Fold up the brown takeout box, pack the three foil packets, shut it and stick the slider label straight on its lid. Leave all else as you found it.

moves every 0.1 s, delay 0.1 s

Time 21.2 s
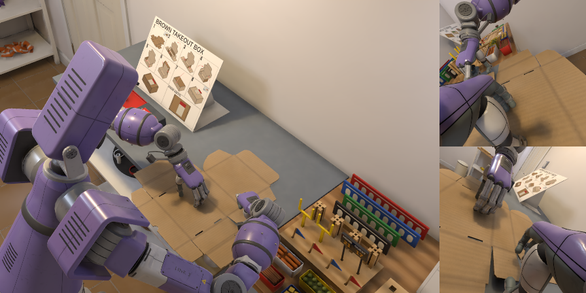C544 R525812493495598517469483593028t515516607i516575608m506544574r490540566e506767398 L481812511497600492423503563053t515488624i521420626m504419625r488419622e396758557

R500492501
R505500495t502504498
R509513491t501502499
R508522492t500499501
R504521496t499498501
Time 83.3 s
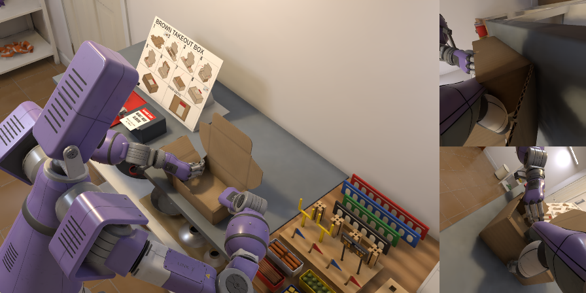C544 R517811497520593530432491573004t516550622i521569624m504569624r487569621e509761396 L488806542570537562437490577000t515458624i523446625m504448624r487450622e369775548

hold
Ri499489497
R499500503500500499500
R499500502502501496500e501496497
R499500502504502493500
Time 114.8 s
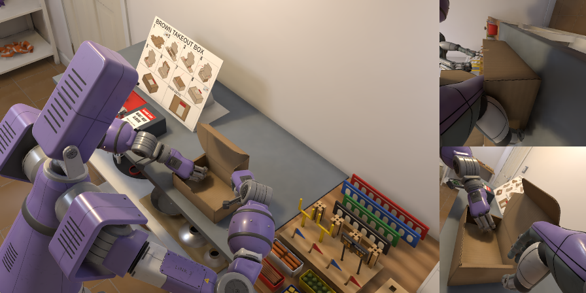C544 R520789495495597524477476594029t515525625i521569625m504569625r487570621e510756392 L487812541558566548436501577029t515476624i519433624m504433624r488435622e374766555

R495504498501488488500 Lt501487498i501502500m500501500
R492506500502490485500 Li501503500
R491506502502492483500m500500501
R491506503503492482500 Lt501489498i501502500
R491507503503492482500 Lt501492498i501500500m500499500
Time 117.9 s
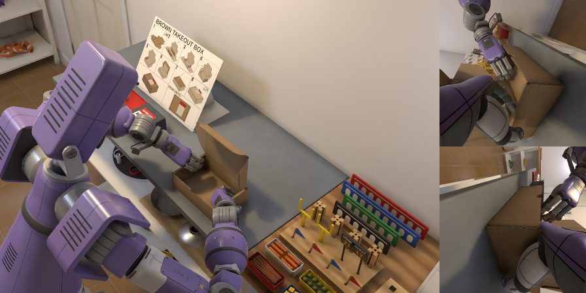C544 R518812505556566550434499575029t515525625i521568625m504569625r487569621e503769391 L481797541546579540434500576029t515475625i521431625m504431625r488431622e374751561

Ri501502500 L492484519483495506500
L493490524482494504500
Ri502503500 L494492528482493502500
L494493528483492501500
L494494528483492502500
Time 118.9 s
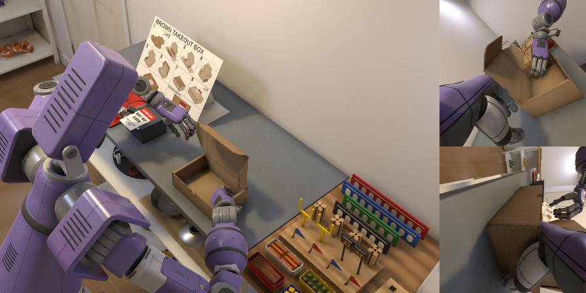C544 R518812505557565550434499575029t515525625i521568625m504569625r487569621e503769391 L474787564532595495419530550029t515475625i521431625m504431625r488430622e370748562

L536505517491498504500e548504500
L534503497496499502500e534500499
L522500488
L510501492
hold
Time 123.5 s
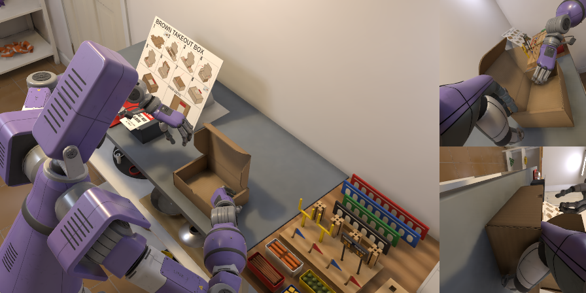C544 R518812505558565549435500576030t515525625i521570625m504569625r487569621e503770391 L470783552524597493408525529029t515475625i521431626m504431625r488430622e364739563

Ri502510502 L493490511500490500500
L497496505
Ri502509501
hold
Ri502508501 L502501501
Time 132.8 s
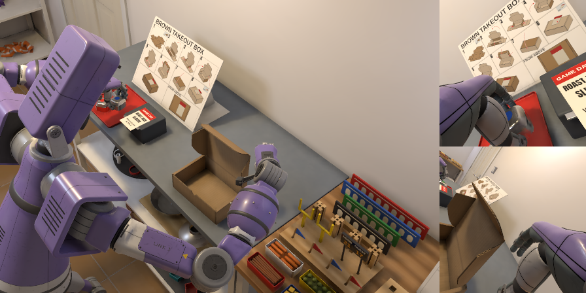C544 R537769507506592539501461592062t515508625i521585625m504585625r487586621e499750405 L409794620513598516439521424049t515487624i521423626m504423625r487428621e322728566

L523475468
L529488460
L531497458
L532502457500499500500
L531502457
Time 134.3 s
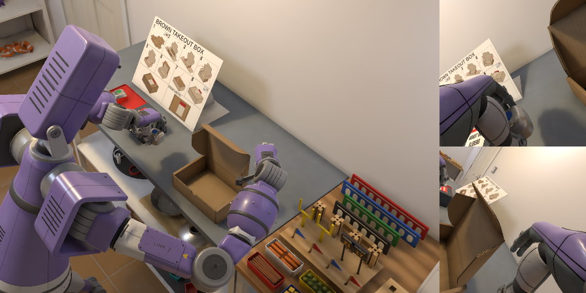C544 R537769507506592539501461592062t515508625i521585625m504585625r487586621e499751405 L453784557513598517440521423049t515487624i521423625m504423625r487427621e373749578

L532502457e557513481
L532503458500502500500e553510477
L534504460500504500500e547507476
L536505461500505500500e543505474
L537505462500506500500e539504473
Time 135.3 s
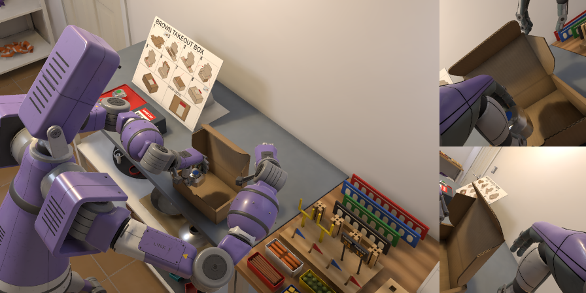C544 R537769507506592539501461592062t515508625i521585625m504585625r487586621e499751405 L489789513515598515430521431049t515487624i521423625m504423625r487427621e422756551

L535507481e519494476
L531507490e516487484
L518504498e509489493
L506501501
hold
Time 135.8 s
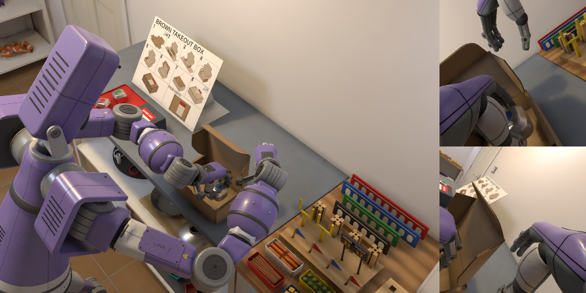C544 R537769507506592539501461592062t515508625i521585625m504585625r487586621e499750405 L506792504515598514427521434049t515487624i521423625m504423625r487427621e432752539

hold
L505510506
L510520510
L509528511
L506528507
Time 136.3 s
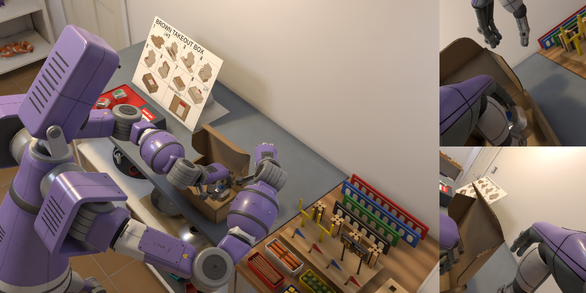C544 R537769507506592539501461592062t515508625i521585625m504585625r487586621e499750405 L508796506515598514427521434049t515487624i521423625m504423625r487427621e431754539

L503526504e498509497
L502519501
L500513500
L500511500
hold
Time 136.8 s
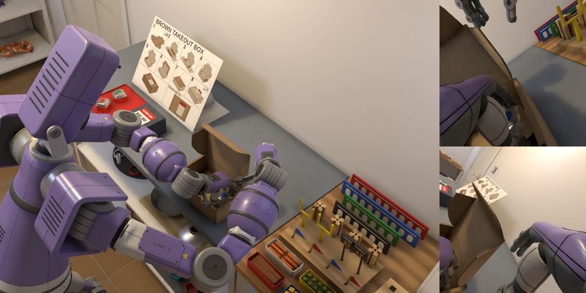C544 R537769507506592539501461592062t515508625i521585625m504585625r487586621e499750405 L510809508515598514427521435049t515487624i521423625m504423625r487427621e430759537

L500502500
Lt498490499i501505500r500501500
hold
Lt499492500i500504500m500503500r500501500
Lt500497500i499501500m500501500r500501500
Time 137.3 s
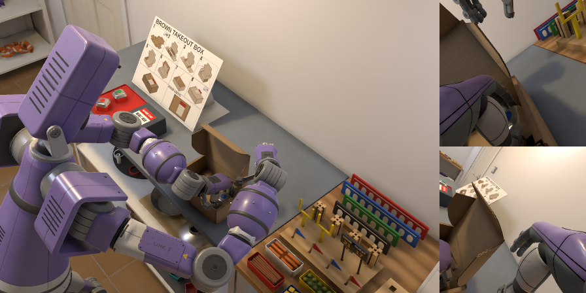C544 R537769507506592539501461592062t515508625i521585625m504585625r487586621e499750405 L510809508515598514427521434049t514487624i522423626m504423625r487427621e430759537

Lt501500500i499499500m500499500r500499500
Lt501501500i500499500
Lt500502500i500498500m500498500r500498500
Lt500502500i500498500m500498500r500497500
Lt500505500i500494500m500493500r500493500
Lt500510500i500489500m500489500r500485500
Li500489500m500489500r500484500
hold
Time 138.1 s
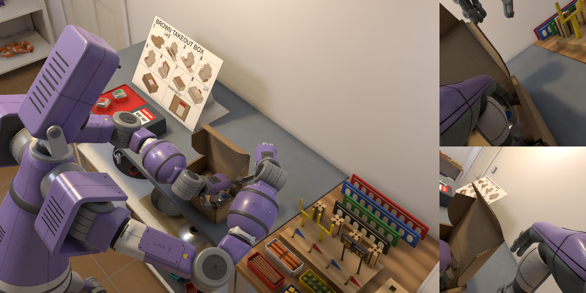C544 R537769507506592539501461592062t515508625i521585625m504585625r487586621e499750405 L510810508515598514427521435068t514496625i521413626m504413626r487415622e430759537

Lt501502500
Lt501500500
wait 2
L500498500
L500488500
L500476500
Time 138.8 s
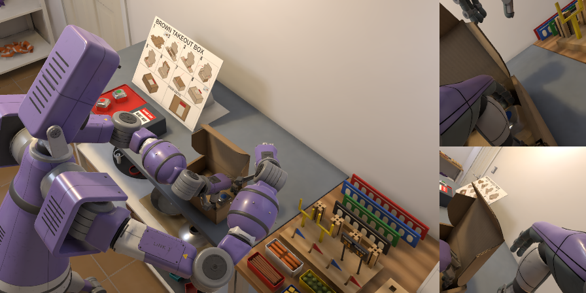C544 R537769507506592539501461592062t515508625i521585625m504585625r487586621e499750405 L510809508515598514427521435076t515499624i521408626m504408626r487407622e430759538

L498464499e504482507
L493459497e504480508
L478467491500499500500e500488509
L462480489e494498511
L455489503500497500500e485503520
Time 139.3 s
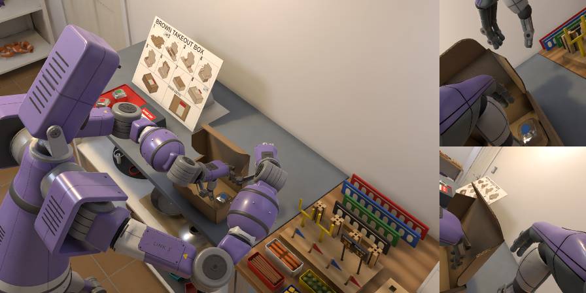C544 R537769507506592539501461592062t515508625i521585625m504585625r487586621e499750405 L506793506516598514428521434076t515499625i521408626m504408626r487407622e431752541

L456494523500495501500e477503529
L460498535500495501500e472502533
L461498538500495501500e468501533
L462498539500494501500e465500532
L462498539500494501500e462498530
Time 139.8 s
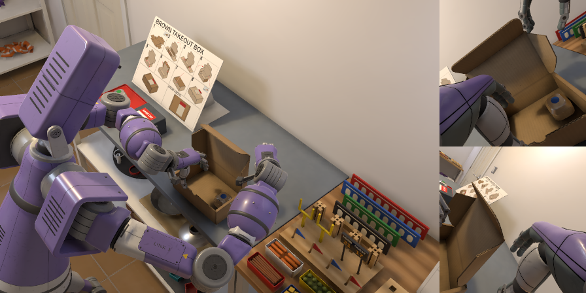C544 R537769507506592539501461592062t515508625i521585625m504585625r487586621e499750405 L482788519515598515433521429076t515499625i521408626m504408626r487407622e415753559

L462498540500494501500e459497529
L463497539500494500500e458496526
L464498540500494500500e455495524
L464498541500494501500e451492522
L466498541500495501500e449490518
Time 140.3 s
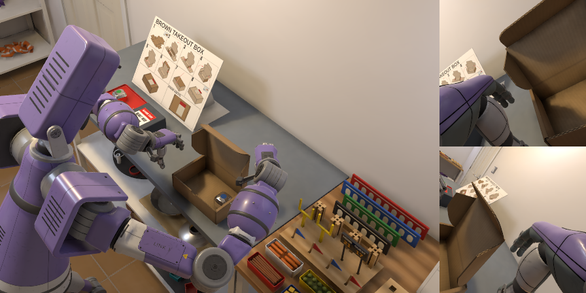C544 R537769507506592539501461592062t515508625i521585625m504585625r487586621e499751405 L462787541513598516441521422076t515499625i521408626m504408626r487407622e391750574

L466498542500495500500e446488515
L467498542500494500500e446487511
L467497542501494500500e445486507
L466498543500494501500e445484502
L467498542500495501500e447484498
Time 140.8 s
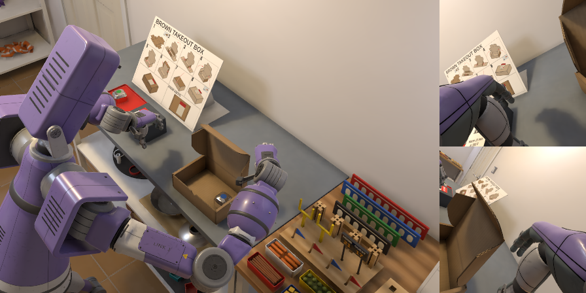C544 R537769507506592539501461592062t515508625i521585625m504585625r487586621e499750405 L446786562511598518449521417076t515499625i521408626m504408626r487407622e367745579

L467497542500495500500e448483494
L466498542500494500500e450482491
L466498543500494500500
L466498543501494500500
L466498543501494500500
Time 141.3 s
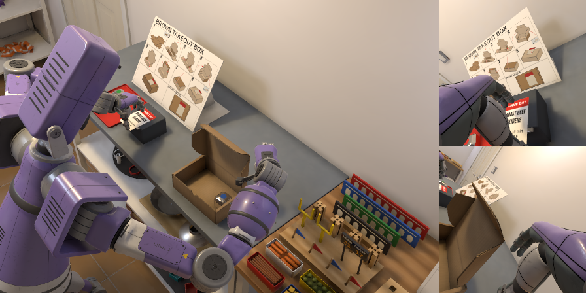C544 R537769507506592539501461592062t515508625i521585625m504585625r487586621e499751405 L426785587509598518458520412076t515499625i521408626m504408626r487407622e336734574

L466497543500494500500
L466497543500495500500
L466498542500495500500
L466498542500494500500
L466498543501494500500
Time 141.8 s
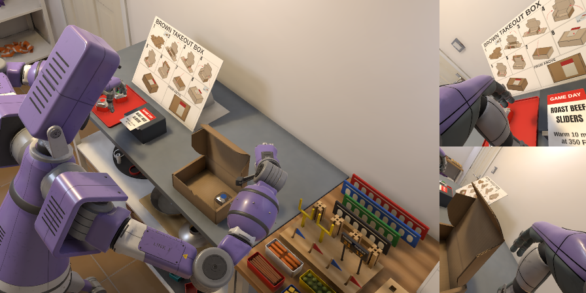C544 R537769507506592539501461592062t515508625i521585625m504585625r487586621e499751405 L410784607507598519466520408076t515499625i521408626m504408626r487407622e324729568

L467499543501494500500
L468502541500495500500
L474516533500496500500
L482531523501497500500
L491538511
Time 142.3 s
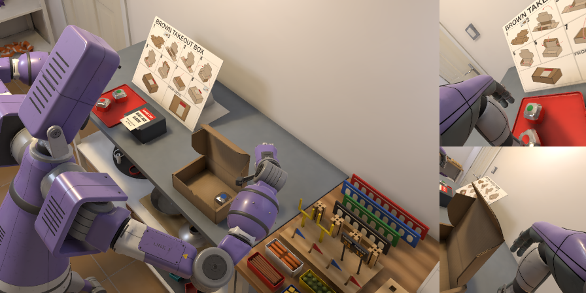C544 R537769507506592539501461592062t515508625i521585625m504585625r487586621e499751405 L393787630505598520475520405076t515499625i521408626m504408626r487407622e319726564

L497534503
L500520500
hold
L500500500
hold
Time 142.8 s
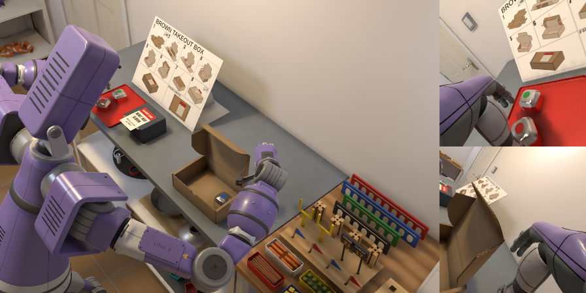C544 R537769507506592539501461592062t515508625i521585625m504585625r487586621e499751405 L392799632505598521476521405076t515499625i521408626m504408626r487407622e321728566

L500501500t500498500i500501500m500503500r500503500
L500506500t500492500i500507500m500508500r500509500
L500512499t500489500i500510500m500512500r500512500
L500517499499501500500t500489500i500510500m500512500r500512500
L500519499t500490500i500511500m500510500r500510500
L500517500t500492500i500504500r500505500
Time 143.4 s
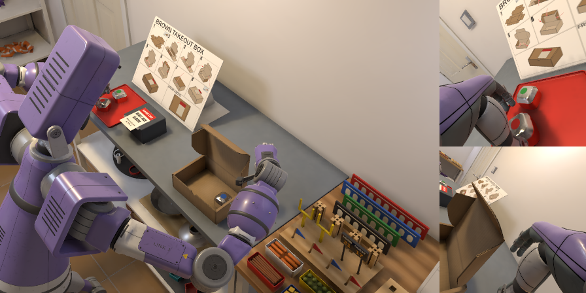C544 R537769507506592539501461592062t515508625i521585625m504585625r487586621e499751405 L392803632505598520476521405056t515489625i521417626m504419626r487419622e322729567

L500514500t500502500i500505500r500504500
L500510500t500499499i500501499m500502499r500505500
L500507499500500500500t500494499i500504499m500504499
Lt501488499i500504499
hold
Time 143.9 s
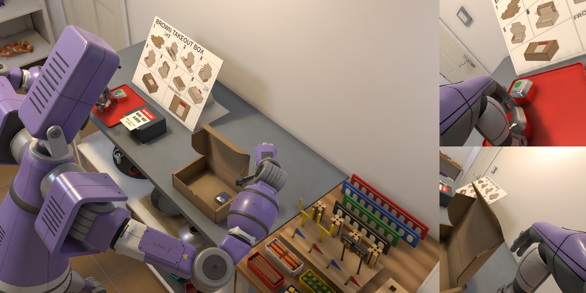C544 R537769507506592539501461592062t515508625i521585625m504585625r487586621e499751405 L392809632505598521475521405049t515487624i521423625m504423625r487427622e324731568

Lt500490499
Li500505500m501505499
Lr500502499
L500502500
L500495500
L500486500
L500473500
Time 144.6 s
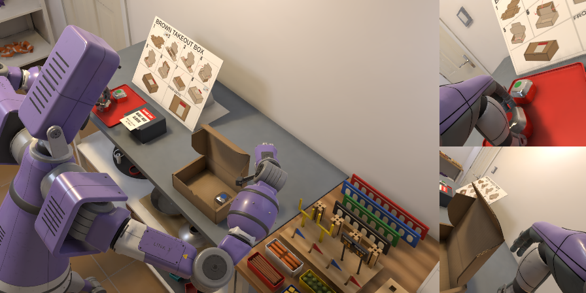C544 R537769507506592539501461592062t515508625i521585625m504585625r487586621e499751405 L392808632505598520475521405048t515486624i521423625m504423625r487428621e324731567

L501463499
L502455497
L507452491500501500500
L517463479500503500500
L526477468500504500500
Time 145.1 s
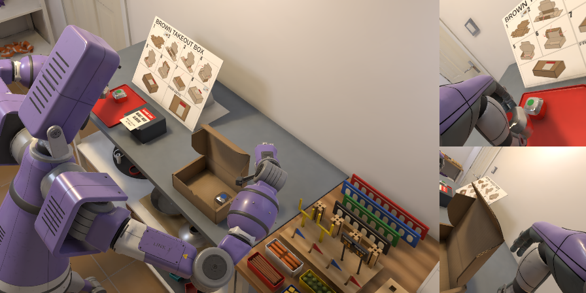C544 R537769507506592539501461592062t515508625i521585625m504585625r487586621e499751405 L393788630505598520475521406048t515486624i521423625m504423625r487428621e319726564

L532490461500505500500
L534498459500506500500
L534502459499506500500
L535502458499505500500
L535502458500505500500
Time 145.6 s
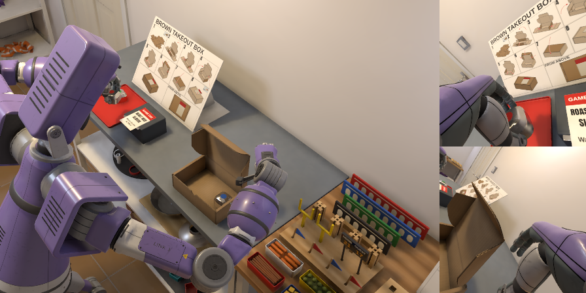C544 R537769507506592539501461592062t515508625i521585625m504585625r487586621e499751405 L409782610507598520466521408048t515486624i521423625m504423625r487428621e323728567

L534502459500506500500e527510516
L534502458499506500500e532510516
L535500457500505500500
L534503458499505500500
L535502459500505500500
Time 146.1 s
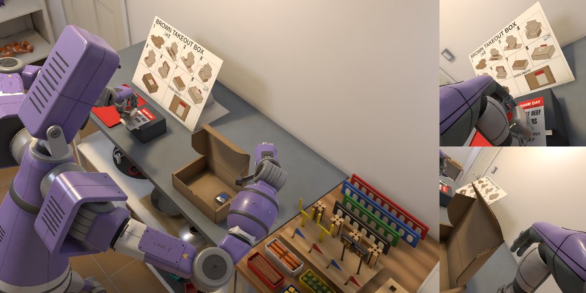C544 R537769507506592539501461592062t515508625i521585625m504585625r487586621e499750405 L427783587509598519458521412048t515486624i521423625m504423625r487428621e338735575

L534502459500506500500
L534502458500506500500e552514507
L534502458499505500500e555512504
L534501458500505500500e557513499
L535501457500506500500e557514494
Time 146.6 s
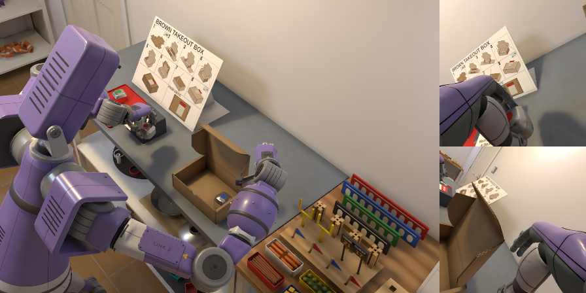C544 R537769507506592539501461592062t515508625i521585625m504585625r487586621e499751405 L447784562511598517449521417048t515486624i521423625m504423625r487428621e371745579

L535501458500506500500e556512490
L535502458499506500500e554510486
L534502459500506500500e551509482
L535503460500507500500e547508479
L536506461500508500500r501500500e543507477
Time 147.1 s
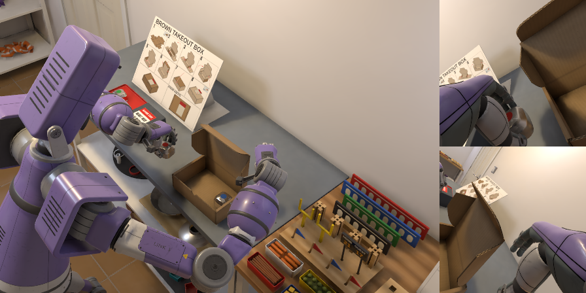C544 R537769507506592539501461592062t515508625i521585625m504585625r487586621e499750405 L465785540513598517440521423048t515486624i521423625m504423625r487428621e399750570

L536508462500508500500e539505476
L537508462500509499500e536504475
L538509466499508499500e532503475
L539509470499507500500e530503475
L538508480t501491499e524501478
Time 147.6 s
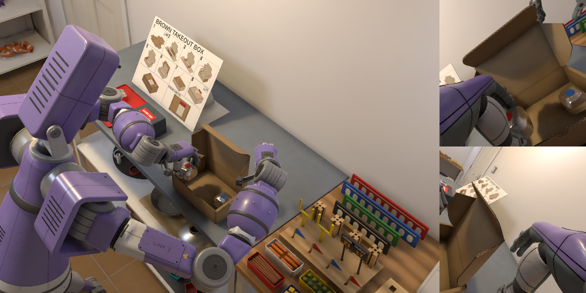C544 R537769507506592539501461592062t515508625i521585625m504585625r487586621e499750405 L485790520515598514429521432048t515486624i521423626m504423625r488428621e418752557

L532507490500502499500
L519504497m499504500
hold
hold
hold
